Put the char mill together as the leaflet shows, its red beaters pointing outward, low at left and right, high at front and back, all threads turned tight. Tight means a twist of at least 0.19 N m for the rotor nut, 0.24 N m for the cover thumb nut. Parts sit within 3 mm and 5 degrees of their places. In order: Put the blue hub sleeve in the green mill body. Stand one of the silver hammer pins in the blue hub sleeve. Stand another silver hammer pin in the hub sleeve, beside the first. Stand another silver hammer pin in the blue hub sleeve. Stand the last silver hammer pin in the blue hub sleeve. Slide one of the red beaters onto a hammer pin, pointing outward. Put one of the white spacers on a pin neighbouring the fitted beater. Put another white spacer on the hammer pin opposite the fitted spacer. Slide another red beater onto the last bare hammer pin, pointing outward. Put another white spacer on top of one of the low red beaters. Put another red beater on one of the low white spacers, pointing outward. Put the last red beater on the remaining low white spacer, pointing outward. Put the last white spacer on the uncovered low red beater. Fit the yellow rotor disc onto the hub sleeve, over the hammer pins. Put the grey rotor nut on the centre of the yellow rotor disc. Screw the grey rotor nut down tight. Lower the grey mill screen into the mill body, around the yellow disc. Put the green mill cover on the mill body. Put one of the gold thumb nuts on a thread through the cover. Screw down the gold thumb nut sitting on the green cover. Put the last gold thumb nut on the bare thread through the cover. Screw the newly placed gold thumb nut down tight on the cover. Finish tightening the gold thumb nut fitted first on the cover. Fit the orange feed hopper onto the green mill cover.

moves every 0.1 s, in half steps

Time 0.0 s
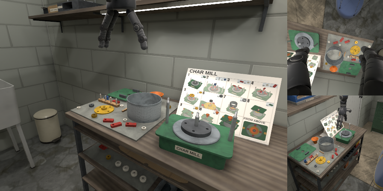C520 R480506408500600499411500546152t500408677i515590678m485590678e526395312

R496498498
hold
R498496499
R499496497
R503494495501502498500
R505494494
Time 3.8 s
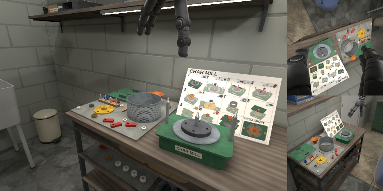C520 R512501369487596526447472580152t500408677i515590678m485590678e526412237

R494510486506506510500e506548461
R493510487506506510500e504546464
R490512488506506510500e504548464
R489510490505504507500e508550466
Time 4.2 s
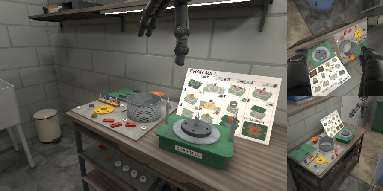C520 R511504367481593531453463581152t500408677i515590678m485590678e526421229

R487512494505504507500e510552471
R486512497506502510500e508550475
R483512498506502510500
R482510500506502510500
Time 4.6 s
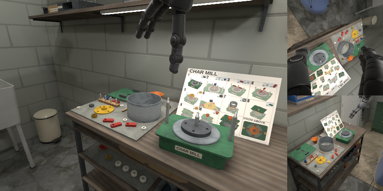C520 R509507366476590536458457580152t500408677i515590678m485590678e528431224

R481510502504502509500
R480510504504500509500
R477510506506500510500e507548486
R477508506504500509500e509546487
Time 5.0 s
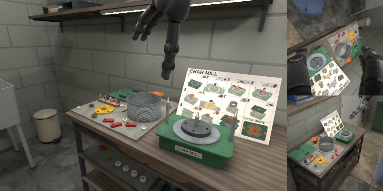C520 R505510367469586540462450578152t500408677i515590678m485590678e530441222

R477508506505500507500e505540494
R476508508505500507500e504536493
R475506510504498509500e504530496
R477504511503498508500e507528499
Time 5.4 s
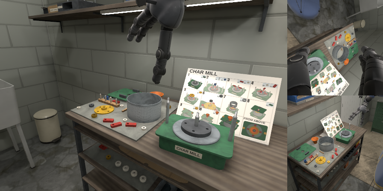C520 R500512369464583543465445576152t500408677i515590678m485590678e532450222

R477504511504498506500e505526498
R475504510504498506500e503522499
R475504510504498506500e503520495
R475504510504498506500e501516498
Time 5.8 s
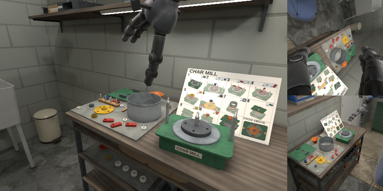C520 R495513371459580544467442574152t500408677i515590678m485590678e535458223

R477502511504498506500e501514498
R477500511504496506500e502514501
R477500511e504510502
R478500509503498504500e500508500
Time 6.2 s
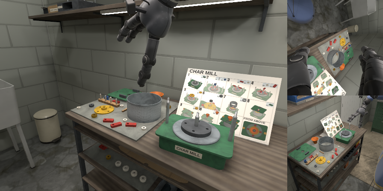C520 R491514373455577545467439572152t500408677i515590678m485590678e536463225

R479500507502498505500e500510500
R481498506503498504500e499508497
R483500507503498504500
R483500507
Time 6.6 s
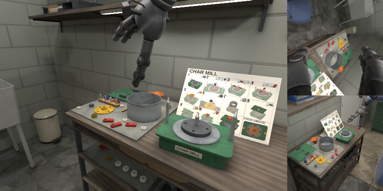C520 R487515375452575546468437571152t500408677i515590678m485590678e538466226

R483498507501498503500
R486498506501498503500
R488498505501498503500
R489498504502498501500e498502495
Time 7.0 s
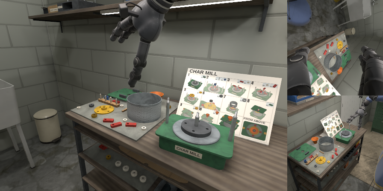C520 R485515376450574546469436570152t500408677i515590678m485590678e539468228

R490498502502498501500
R491496500
R493496501
hold
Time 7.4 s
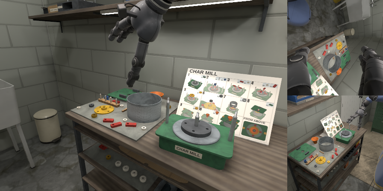C520 R484515377449573546468435569152t500408677i515590678m485590678e539469229

R496498500
hold
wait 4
R494494499
hold
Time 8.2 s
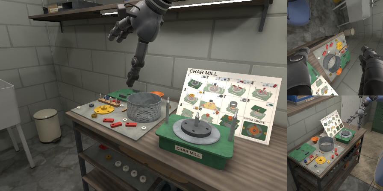C520 R483515377449573546469435569152t500408677i515590678m485590678e539469229

hold
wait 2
R496498500
R494498504
R493496505501498503500
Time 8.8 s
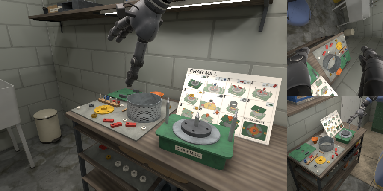C520 R483515377449573546469435569152t500408677i515590678m485590678e539469229

R492496507
R488498510502498501500
R487498512502498501500
R487498513503498504500
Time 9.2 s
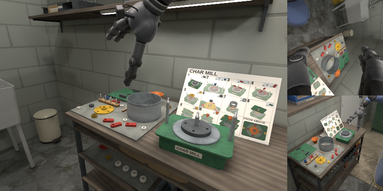C520 R481515380447571546469433568152t500408677i515590678m485590678e541471232

R485498517503496504500
R484498519503496504500
R482498522502496505500
R479496523504496506500
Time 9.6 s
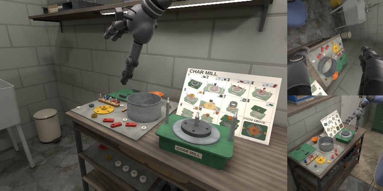C520 R478515384443569545469431565152t500408677i515590678m485590678e543476237

R474496525504494504500e507514521
R473496527503494504500e512512526
R471496530503494504500e511512532
R468494533504492506500e515516537
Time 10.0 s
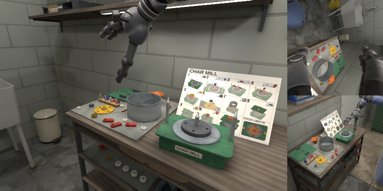C520 R473514390439566544468429562152t500408677i515590678m485590678e546480245

R464494536504490506500e513516542
R464496536504492506500e513514540
R462494535504492504500e513514542
R458494535504490504500e513516549
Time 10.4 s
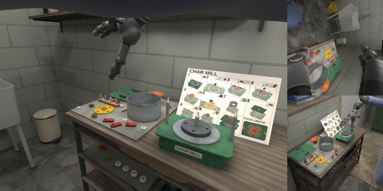C520 R465514398433562541467426558152t500408677i515590678m485590678e550484256

R455492536504490504500e513514551
R454492538503490504500e514508558
R452492539503488504500e512504562
R449490539503488504500e509502563
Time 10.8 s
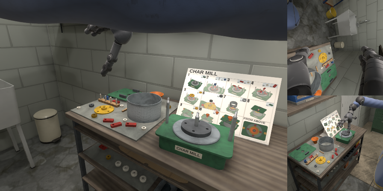C520 R455512406428559536464424554152t500408677i515590678m485590678e552486271

R447490539504488502500e508500564
R444490537502488501500e506494568
R442490536502488501500e505492570
R440490535502486501500e503486571
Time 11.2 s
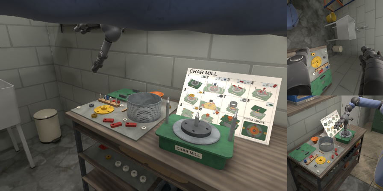C520 R444511414424558529460423549152t500408677i515590678m485590678e554485288

R438492534501486498500e500482576
R437492533502486496500e498482580
R437492533500486496500e495476578
R436492531500488496500e496466576
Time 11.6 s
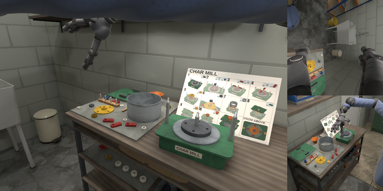C520 R431510422423560521453424545152t500408677i515590678m485590678e553480308

R436494526500488496500e488464572
R437494524501486494500e488460574
R437500524500486491500e481456578
R437498522498488490500e478448576
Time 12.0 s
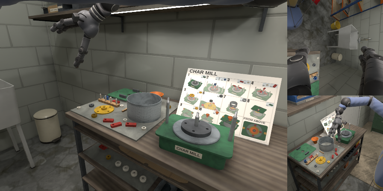C520 R417510427424564512445426539152t500408677i515590678m485590678e550471326

R438500521498488490500e474448574
R442504518499488488500e471446571
R446504518500488487500e469440567
R447506516500490487500e467436562
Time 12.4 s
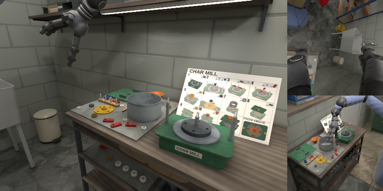C520 R406511431429570505435432535152t500408677i515590678m485590678e543458343

R451508513500490487500e462436559
R455510513498490486500e458432557
R458512513499490484500e455430554
R462512513500492482500e453430550
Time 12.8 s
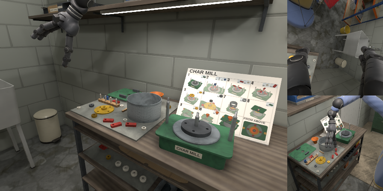C520 R397514434437578499426440530152t500408677i515590678m485590678e533443357

R467512513500492482500e453432546
R472514511500494482500e448430541
R475516510500494482500e445430538
R479514510500494482500e445432535
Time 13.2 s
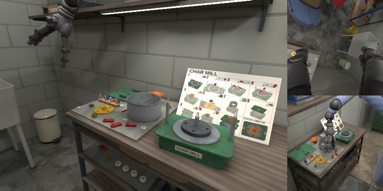C520 R392518437448585495417450526152t500408677i515590678m485590678e521427367

R485514513501496480500e444434532
R489514513503496481500e442436527
R492514512503496481500e442438522
R496512512501496480500e440440522
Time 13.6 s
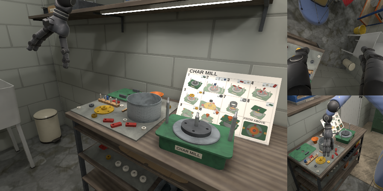C520 R391522440460591495410462523152t500408677i515590678m485590678e508413373

R501510512500498482500e439442519
R503510513502498483500e442444514
R504508513503498481500e443448512
R507506513503498481500e443452512
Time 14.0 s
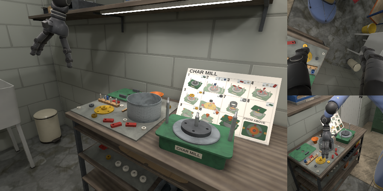C520 R393525443472596495406474521152t500408677i515590678m485590678e495400377

R509504513504500484500e445454508
R510504512503500486500e446456505
R513502511503500486500e448462505
R512500513503500486500e451466505
